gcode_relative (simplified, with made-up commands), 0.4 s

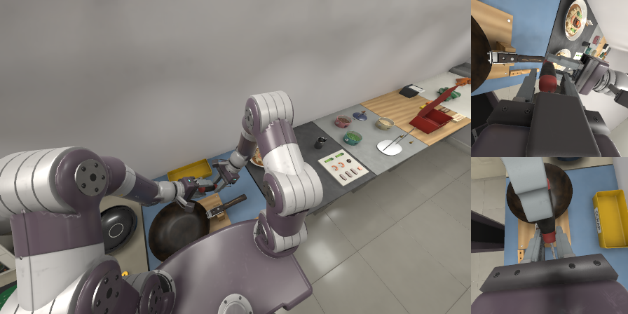R 343 -86 250, -3 64 -77, 99 11 4, 27. L 332 -42 291, 12 -73 -68, 13 -66 74, 50. Base. Camera 11 -32 887, 56 -25 -79, -41 -91 0

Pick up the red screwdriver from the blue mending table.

T1 G91 G1 X0.0 Y0.0 Z0.0 A0.0 B0.0 C0.0 S0.3
T2 G91 G1 X1.3 Y-6.8 Z-5.8
